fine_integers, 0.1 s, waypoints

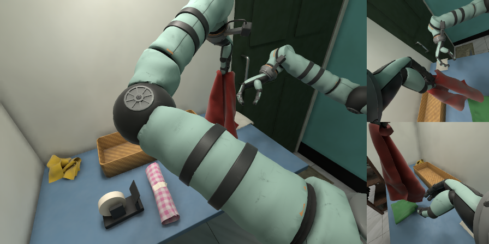R 565 -25 1021, -53 51 -67, 77 63 -13, 30, tips 13 18 104, 18 60 105, 3 60 105. L 544 100 1171, 0 1 -100, -67 74 1, 0, tips 13 -28 104, 18 -39 104, 4 -41 104. Base. Camera 86 427 1370, 77 -31 -56, -42 -91 -8
56473,-2473,102060,-10587,-20734,-2948,2973,1283,1793,10432,1769,6008,10501,312,6044,10496,54448,10046,117150,11228,-29337,-102,0,1254,-2823,10419,1752,-3882,10426,410,-4098,10443,0,0,0

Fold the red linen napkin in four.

56282,1762,101689,-10858,-19662,-2431,2998,1306,1789,10464,1774,6058,10469,308,6114,10458,54450,10060,117152,11254,-29287,-55,0,1528,-4964,9567,1594,-2674,9800,383,-3638,10169,-47,-69,0
